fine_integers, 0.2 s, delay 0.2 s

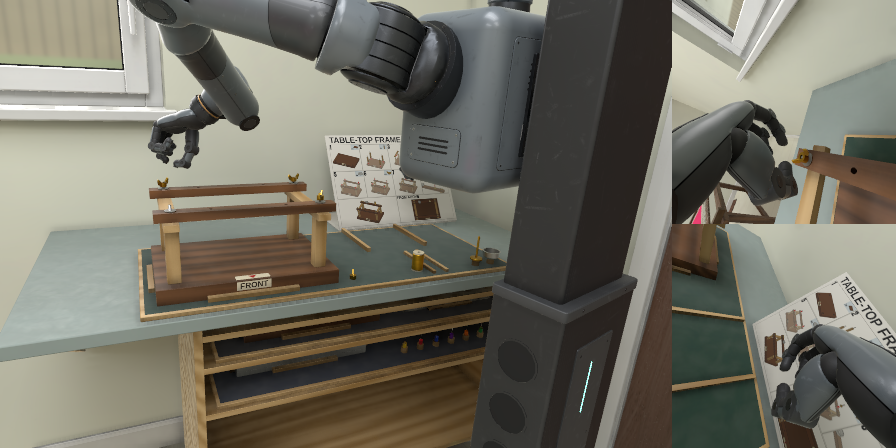R 519 -341 160, 0 0 -100, 83 56 0, 7, tips 17 30 108, 25 63 109, 6 44 75, -13 40 66. L 610 348 238, 1 33 -95, -84 -51 -18, 11, tips 17 -27 107, 26 -65 109, 6 -44 74, -13 -40 66. Base. Camera -419 670 432, 76 -58 -29, -60 -80 4
51889,-34077,16022,-14644,-27757,59,682,1721,3018,10795,2538,6274,10920,560,4425,7461,-1311,4026,6645,61025,34789,23796,-24894,13619,2148,1082,1736,-2715,10744,2561,-6501,10882,560,-4392,7442,-1310,-4011,6617,0,0,0

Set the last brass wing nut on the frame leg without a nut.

51874,-34167,16000,-14647,-27758,43,685,1715,3024,10802,2511,6283,10915,560,4429,7384,-1313,4026,6654,53975,25757,26206,-25118,13209,2548,1097,1759,-2696,10690,2543,-6511,10878,560,-4392,7452,-1312,-4010,6627,4,0,-4
